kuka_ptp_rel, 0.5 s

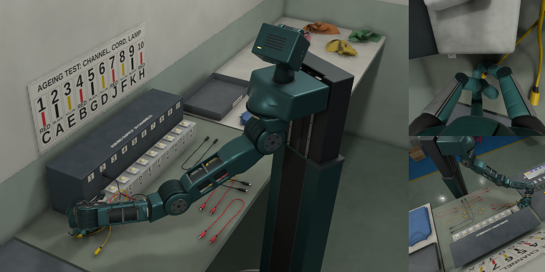R joints 11 53 43 -64 -88 -98, 610 -269 798, -4 -41 -91, 9 91 -41, 13, tips 0 30 106, 9 5 153, -5 3 151. Torso joints 528. Base. Camera 973 1043 2009, -46 -71 -53, -85 53 3

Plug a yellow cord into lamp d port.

PTP_REL {A1 -3.86, A2 -13.08, A3 26.57, A4 2.43, A5 1.21, A6 -15.47}
GRIP(15.8)
SET_thumb({thumb_x 0.0, thumb_y -1.1, thumb_z -1.9})
SET_middle({middle_x -0.8, middle_y 0.6, middle_z 1.1})
